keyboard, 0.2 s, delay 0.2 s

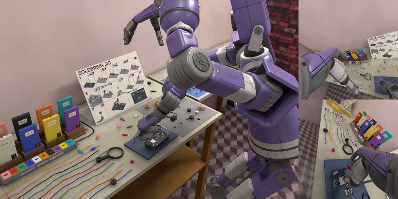R 8 832 1006, 0 100 0, -99 0 -17, 4, tips 20 33 106, 20 59 108, 6 45 63, -10 43 55. L -7 336 948, 0 100 0, 98 0 -19, 96, tips 15 12 123, 21 -106 124, 4 -106 125, -13 -107 122. Base. Camera 877, 1 52 85, 100 -3 0

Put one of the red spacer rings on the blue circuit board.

R> f4 x4
